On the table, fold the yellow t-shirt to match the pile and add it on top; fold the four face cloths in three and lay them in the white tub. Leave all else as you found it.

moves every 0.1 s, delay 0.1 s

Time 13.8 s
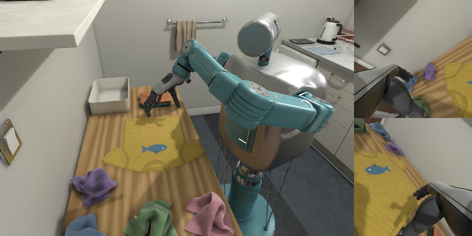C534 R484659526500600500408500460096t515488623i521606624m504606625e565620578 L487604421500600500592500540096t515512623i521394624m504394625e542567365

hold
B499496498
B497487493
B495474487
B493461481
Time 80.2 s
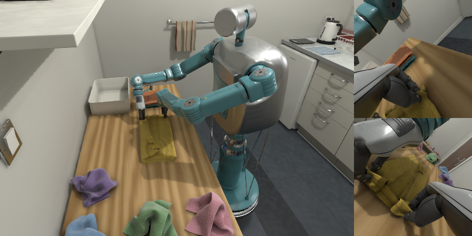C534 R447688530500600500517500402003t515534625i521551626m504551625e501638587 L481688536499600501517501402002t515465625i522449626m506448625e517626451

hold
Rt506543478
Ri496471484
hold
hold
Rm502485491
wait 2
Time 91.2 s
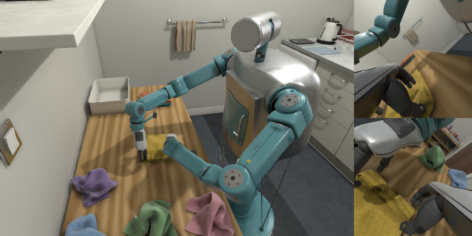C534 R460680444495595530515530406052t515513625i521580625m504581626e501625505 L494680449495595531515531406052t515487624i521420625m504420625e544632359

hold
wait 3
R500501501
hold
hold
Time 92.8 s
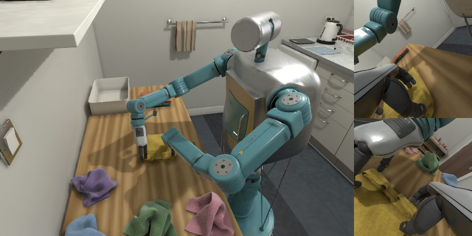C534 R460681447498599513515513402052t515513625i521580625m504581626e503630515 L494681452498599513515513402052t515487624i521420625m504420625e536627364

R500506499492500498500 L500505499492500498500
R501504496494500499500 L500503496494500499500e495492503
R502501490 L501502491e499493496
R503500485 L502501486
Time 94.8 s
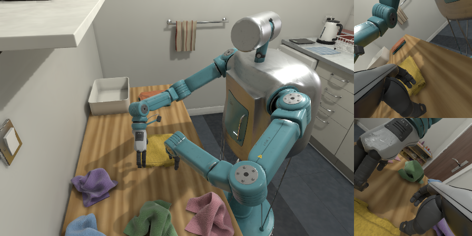C534 R463672426500600500499500400052t515513625i521580625m504581626e504629505 L497674423499600500522500402052t515487624i521420625m504420625e547616346

R500491500500503500500 L499492495500499500500
R500497500 L500498498
hold
hold
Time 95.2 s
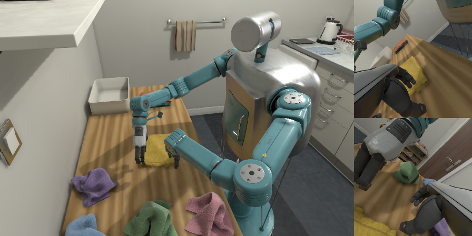C534 R463667426500600500494500400052t515513625i521580625m504581626e502628507 L497670420500600500524500403052t515487624i521420625m504420625e548613344

R501499501500503500500t500502500i500497500m500497500 L499499496t500497500i500503500m500503500
R502498501500508500500t500505500i500495500m500495500 L497497491500499500500t500495500i500505500m500505500
R502498502500512500500m500495500 L495495486500498500500t500495500m500505500
R503497503500515500500t500505500i500495500m500495500 L494495484500497500500t500496500i500505500m500505500
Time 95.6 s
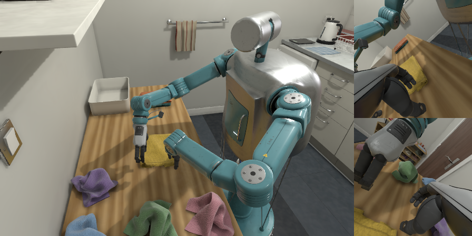C534 R463667426500600500489500401048t515515625i521578625m504578626e502628509 L496669419500600500524500403047t515485624i521422625m504422625e549613344

R504497503500516500500t500505500i500496500m500496500 L493495483500497500500t500496500i500504500m500504500
R504497503500516500500t500504499m500498499 L493495484500498500500t501500500i500500501m500501500
R504497503500517500500t501514497i500492499m500495499 L493495484500498500500t501492499i500504500m500503499
R504497503500517500500t500504499i500498500m500498500 L492495485500497500500t500499500i500502500m500501500
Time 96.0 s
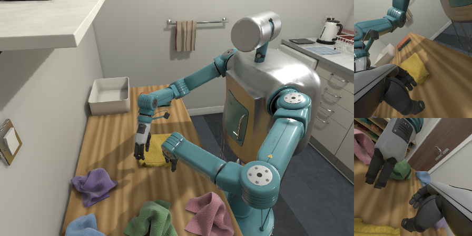C534 R464665427500600500466500406037t515521625i521572625m504573625e503631513 L493667412500600500528500404039t515481624i521426625m504427625e551612341

R504497503500516500500t500498500i500501500m500500501 L492496487500497499500t500495499i500505499m500502499
R504498502500516500500t500494501 L491496488500497500500t499501500i500499500m500499500
R504499502500516500500t500496501 L491496489500498500500i500499500
R505498502500516500500m500501500 L491497490500498500500m500499501
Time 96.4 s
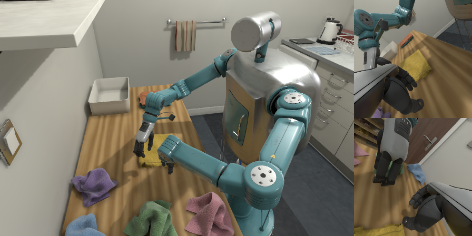C534 R466664429500600500444500417033t515523624i521571625m504571626e505634514 L490665406500600500532500405032t515477624i521430625m504429625e552611340

R505498502500516500500 L490498492500497500500
R505499502500516499500 L490498493500497500500
R505500502500517500500 L490498494499498500500
R504500502500517500500 L489499496499498500500
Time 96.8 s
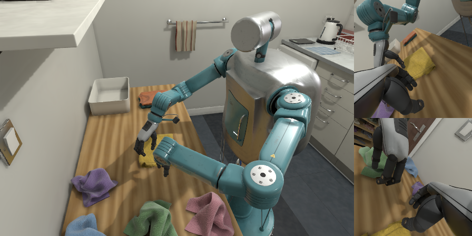C534 R468663430500600500426500433035t515522624i521572625m504572626e506636513 L486664402500600501535500406035t515478624i521428625m504428625e552610341

R505500501500516500500 L488500498500497500500
R505500501501516500500 L488500498500497500500
R505500501501516500500 L489500498500496500500
R505500501500516500500 L488500499500496501500
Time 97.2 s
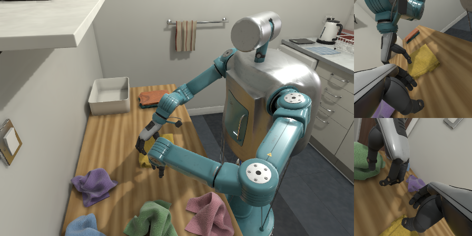C534 R470663430500600500411500453035t515522624i521572625m504572626e508638510 L481664401501600500539500408035t515478624i521428625m504428625e549611343

R506501502500516500500 L488501500500497501500e493497505
R506501501500516500500 L487501500500497500500
R506501501501516500500 L487500501500497500500
R506501501501517500500e502500488 L487501501500497500500
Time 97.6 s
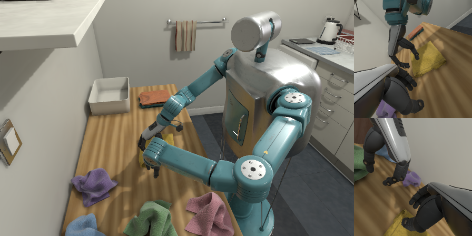C534 R473664431500600499403500476035t515522624i521572625m504572626e510640505 L475664401500600500543500410035t515478624i521428625m504428625e546610345

R505501501500517500500 L487501502500496500500
R505501501500516500500 L486501503500496500500
R506502502501516500500e503497489 L486501504500497500500
R507502502501516500500e499493490 L486502505500497500500
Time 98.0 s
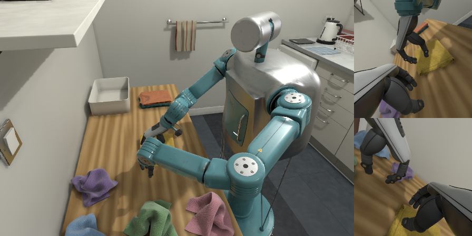C534 R475664431500600499400500501035t515522624i521572625m504572626e512640500 L470664401501600500548500412035t515478624i521428625m504428625e542610348

R506501501500516500500e497492491 L485502506500497501500
R506502500500516500500e494488491 L485503507499497501500
R507502500500516500500e481468496 L485503508499497500500
R506503501500516500500e478462497 L485503508500497500500
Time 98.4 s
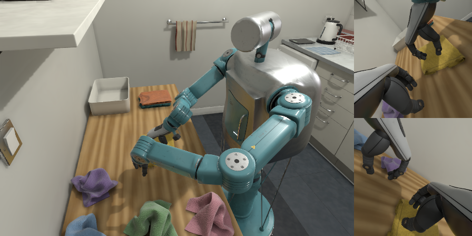C534 R478665432500600500403500525035t515522624i521572625m504572626e511636496 L463665404500600500552500415035t515478624i521428625m504428625e538611353

R503502503500513499500e486471496 L487502507500497501500
R503501502500509499500e492482496 L491502506500498501500
R502500501 L496500503500499500500
hold
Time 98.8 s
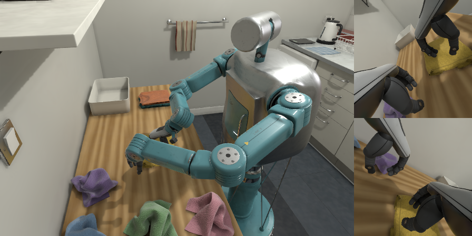C534 R480666432500600500410500543035t515522624i521572625m504572626e504624494 L458666407500600500555500417035t515478624i521428625m504428625e534611358

hold
L500500500
hold
B500501494
B499505482
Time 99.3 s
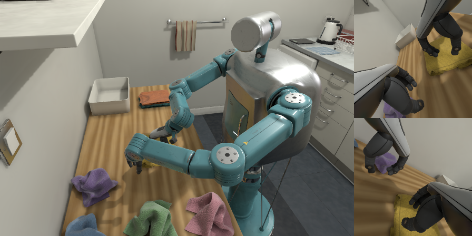C534 R480666432500600500410500544035t515522624i521572625m504572626e504623494 L458666407500600500555500417035t515478624i521428625m504428625e534611358

B498510469
B497514458
B497516449
B497519440
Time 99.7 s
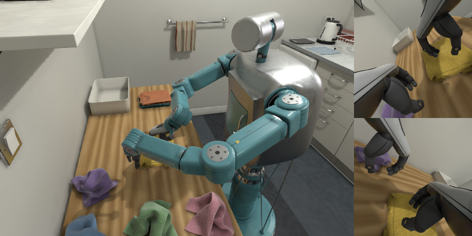C534 R479666439500600500414500551035t515522624i521572625m504572626e508623499 L455666416500600500548500412035t515478624i521428625m504428625e526611361

B497521433
B497523429
B497523426
B497523426
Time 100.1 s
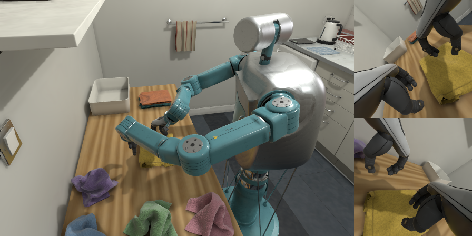C534 R479666455500600500426500567035t515522624i521572625m504572626e520623508 L451666437501600500529500404035t515478624i521428625m504428625e510611369

B497523428
B497522431
B497520437
B497517446
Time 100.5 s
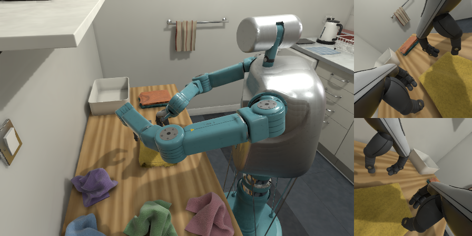C534 R483666472500600500443500582035t515522624i521572625m504572626e535623515 L452666461501600500507500400035t515478624i521428625m504428625e494611381

B498514455
B498511466
B499507478
B500503490
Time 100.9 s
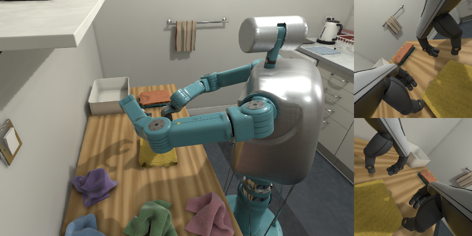C534 R488666483500600500455500589035t515522624i521572625m504572626e545623517 L455666477500600500493500400035t515478624i521428625m504428625e485611391

hold
hold
hold
hold
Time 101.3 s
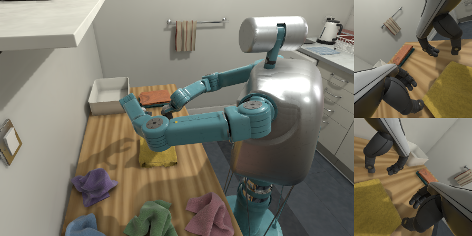C534 R488666484500600500457500590035t515522624i521572625m504572626e546623517 L455666478500600500491500400035t515478624i521428625m504428625e484611393

hold
R500506502499500500500 L500506502499500500500
R501512503498501499500e502500505 L501512505498500500500
R501517505497501498500e502498507 L502517508496501501500
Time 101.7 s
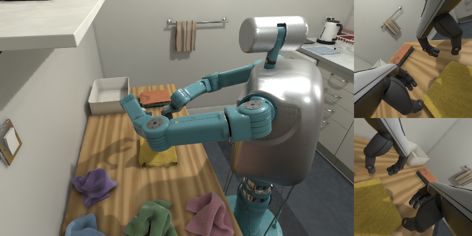C534 R489668485500600499457501590035t515522624i521572625m504572626e546624518 L456668479501600499491499400035t515478624i521428625m504428625e484611393

R500520505496501498500e502498508 L501519509495501501500
R500520505495501498500e502499508 L501520508495501501500
R500519505495501498500e503502506 L501519506495501501500
R500517503496501498500 L501517504496500501500
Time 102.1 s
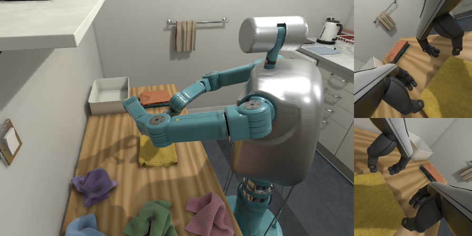C534 R489676487503600493459508591035t515522624i521572625m504572626e547623521 L456676482499600492490492401035t515478624i521428625m504428625e486614401

R500515501497501499500 L501515502497500500500
R500513500 L500514501498500500500
R500512501499500500500 L499512501
R500511500 L500511500
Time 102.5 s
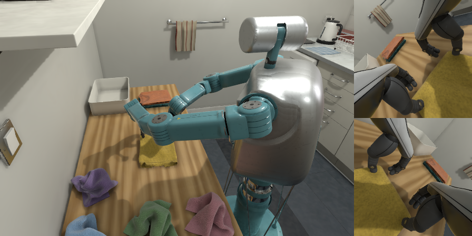C534 R489682487505599489460512591035t515522624i521572625m504572626e548626521 L456682483499599488490488401035t515478624i521428625m504428625e487616406

R500509500 L500509500
R500507500 L500507500
R500504500 L500504500
hold
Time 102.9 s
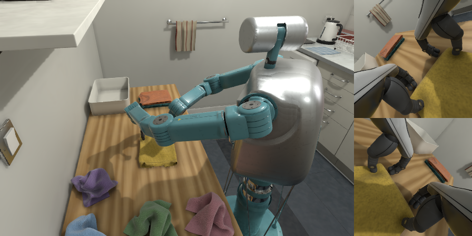C534 R489686487505599489460512591035t515522624i521572625m504572626e549628520 L456686483499599488490488401035t515478624i521428625m504428625e488618407

hold
Lt500501501
R500501500 L500501500
R500503500 L500502500
R500503499 L500503500
R500503499 L500503500
